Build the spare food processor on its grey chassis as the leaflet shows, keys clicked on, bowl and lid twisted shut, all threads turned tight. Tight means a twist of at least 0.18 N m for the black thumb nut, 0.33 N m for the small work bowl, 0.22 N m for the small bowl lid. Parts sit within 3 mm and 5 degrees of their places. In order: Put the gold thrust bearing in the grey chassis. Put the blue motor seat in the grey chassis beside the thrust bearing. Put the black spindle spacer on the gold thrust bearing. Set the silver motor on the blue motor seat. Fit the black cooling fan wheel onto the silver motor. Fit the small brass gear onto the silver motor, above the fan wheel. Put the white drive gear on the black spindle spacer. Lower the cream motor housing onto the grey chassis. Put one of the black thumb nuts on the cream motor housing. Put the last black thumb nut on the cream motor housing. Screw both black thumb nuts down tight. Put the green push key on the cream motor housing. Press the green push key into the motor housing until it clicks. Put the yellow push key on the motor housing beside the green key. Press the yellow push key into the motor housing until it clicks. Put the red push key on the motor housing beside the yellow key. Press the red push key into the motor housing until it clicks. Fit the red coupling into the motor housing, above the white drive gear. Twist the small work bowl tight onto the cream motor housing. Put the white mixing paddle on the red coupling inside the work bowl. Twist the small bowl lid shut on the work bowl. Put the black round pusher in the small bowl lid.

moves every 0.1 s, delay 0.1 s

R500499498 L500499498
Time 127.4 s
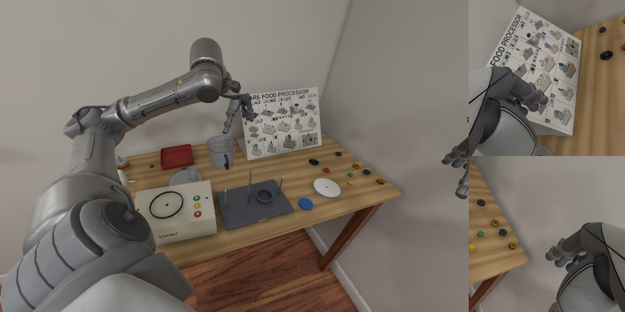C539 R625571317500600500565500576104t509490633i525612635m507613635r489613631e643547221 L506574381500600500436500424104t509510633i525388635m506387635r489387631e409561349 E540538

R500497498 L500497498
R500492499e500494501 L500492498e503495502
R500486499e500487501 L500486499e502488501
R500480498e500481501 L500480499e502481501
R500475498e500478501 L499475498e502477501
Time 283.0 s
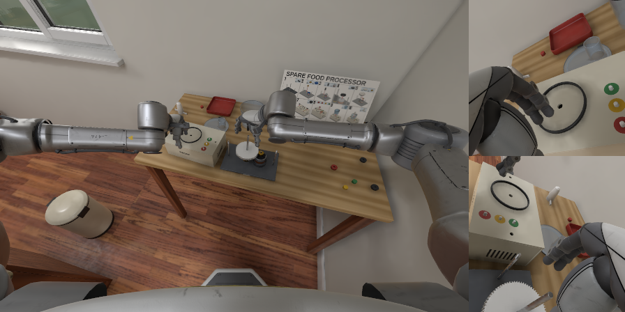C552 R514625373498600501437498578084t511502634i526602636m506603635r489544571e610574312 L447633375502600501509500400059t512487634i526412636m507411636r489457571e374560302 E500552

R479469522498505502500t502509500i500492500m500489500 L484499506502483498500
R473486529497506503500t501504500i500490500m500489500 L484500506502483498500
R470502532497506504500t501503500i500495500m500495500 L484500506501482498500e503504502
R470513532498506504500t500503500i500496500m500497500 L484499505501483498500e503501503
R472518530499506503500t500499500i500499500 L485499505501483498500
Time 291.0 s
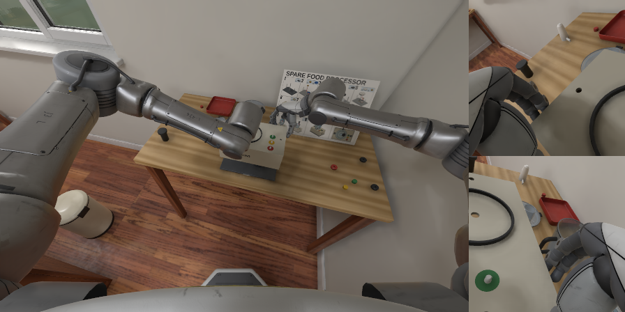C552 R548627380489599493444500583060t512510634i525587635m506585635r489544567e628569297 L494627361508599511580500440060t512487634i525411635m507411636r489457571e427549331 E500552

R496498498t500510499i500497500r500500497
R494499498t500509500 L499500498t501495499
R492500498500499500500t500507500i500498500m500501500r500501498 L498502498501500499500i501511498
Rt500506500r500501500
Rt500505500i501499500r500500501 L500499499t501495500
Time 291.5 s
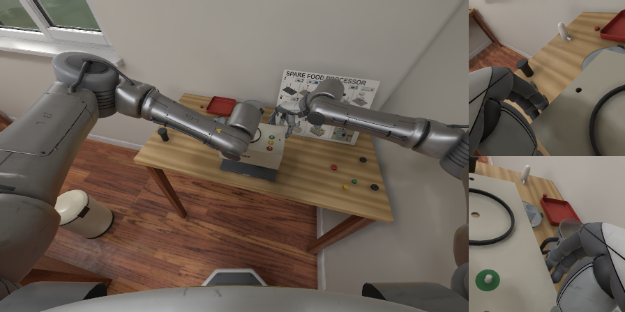C552 R547628380489599493443500582060t512510634i525587636m506584635r489545564e627570298 L493628361508599511581500441060t512487633i526411635m507411636r489457571e426550330 E500552

Rt500505500m500501500r500499502 Li500511499
Rt500506500r500499502
Rt500509500i500498500m500499500
R496500498t500512499m500498500r500501499 L501500499
R496503498t500512499i500497500r500501497 L501502498i499511500
R497504498t500511499 L501503498
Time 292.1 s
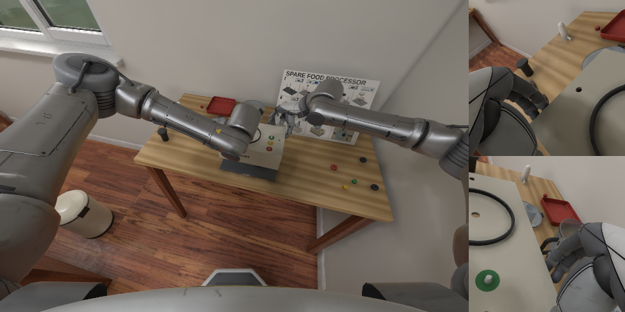C552 R547629380489599493443500582058t512511634i525587636m506584635r489545565e627571298 L493629361508599511581500441059t513487634i526411635m507411636r489457571e426551331 E500552

R497503498t500508500i501498500r500500498 L501503499i500512500
R496503498t500506500m500501500 L501504499
R496503498t500505500m500502500r500500501 L501503499501500500500i500512499
Rt500505499i500499499r500499503 L501501499t501496501
Rt500505500 Li500512499
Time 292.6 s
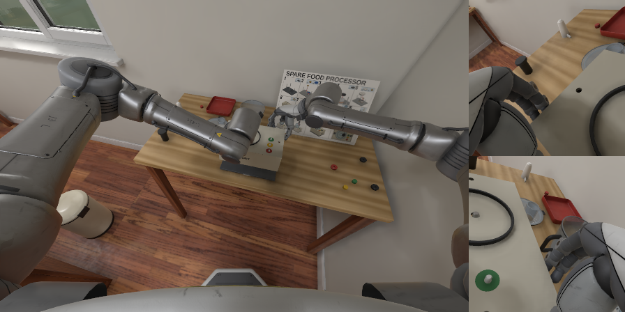C552 R547631380489599493443500582060t512509634i525587636m506585635r489545565e627572298 L493631360508599512581500441060t512487634i526411636m507411636r489457571e427552330 E500552

Rt500505500m500501500r500499503
Rt500505500i501500500 Lt501495500
R497500497t500508500i501499501m500499500r500500502 L501499499
R497509498t500511500m500498500r500500499 L500508500
R496519498t500513499i500497500m500497500r500501497 L500517500500501500500t501495499
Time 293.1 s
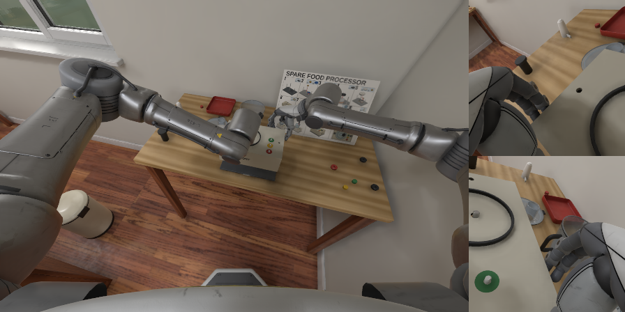C552 R547633381489599493443500582060t512510634i526587636m506585635r489544568e627573298 L493633361508599512581500441059t512487635i526412636m507411636r489457571e427554331 E500552

R496524498500500501500t500511500 L501522500
R496522498t500508500i500497500m501500500r500501497 L501521500500501500500i500511498
R497517498t500506500i500498500m500502500 L501516499
R496510498t500506499r500500501 L501510499
R496507498500501500500t500505499i501499500m500502500 L501507499
